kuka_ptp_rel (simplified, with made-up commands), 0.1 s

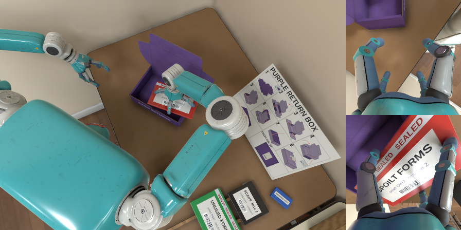R joints 103 35 -107 95 -75 59 62, 452 -93 116, 0 0 -100, -98 -19 0, 119, tips 0 -66 125, 90 0 114, 0 66 125, -91 0 113. L joints 48 90 -56 133 -83 48 -86, 354 257 158, 15 -49 -86, -75 -62 23, 100, tips 0 57 123, 57 0 124, 0 -56 123, -56 0 123. Torso joints 413. Base. Camera 122 -297 1018, 28 18 -94, 53 -85 -1

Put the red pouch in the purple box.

R: PTP_REL {A1 -0.23, A2 -3.75, A3 -0.17, A4 -4.40, A5 1.50, A6 0.14, A7 1.70}
R: GRIP(103.8)
L: PTP_REL {A1 0.03, A2 -0.12, A3 -0.05, A4 0.02, A5 -0.19, A6 0.04, A7 0.18}
L: GRIP(99.9)
